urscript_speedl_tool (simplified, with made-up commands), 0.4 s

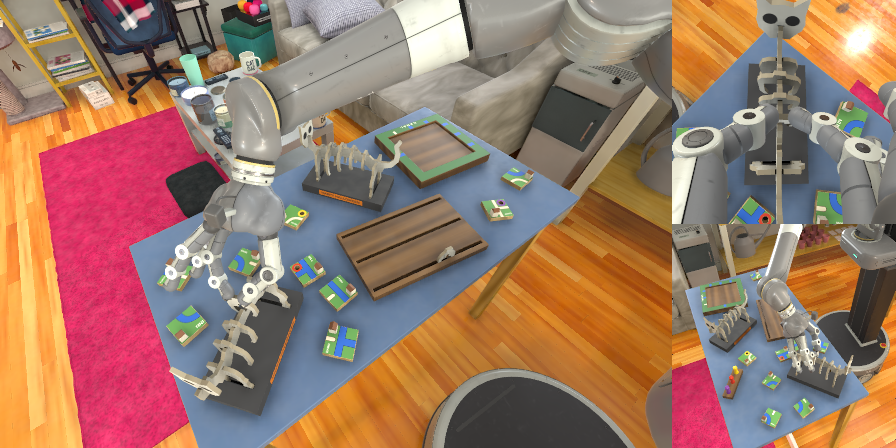R -176 453 243, -23 77 -60, -95 -4 31, 8, tips 0 -17 175, 30 95 176, 0 14 177, -30 95 176. Camera 638, -3 77 63, 100 4 0

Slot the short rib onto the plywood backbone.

speedl(in_tool([-0.011, 0.000, 0.009, 0.00, 0.00, 0.00]), a=5)
rq_move(255)
set_thumb([0.000, 0.000, 0.000])
set_index([0.000, 0.000, 0.000])
set_middle([0.000, 0.000, 0.000])
set_ring([0.000, 0.000, 0.000])
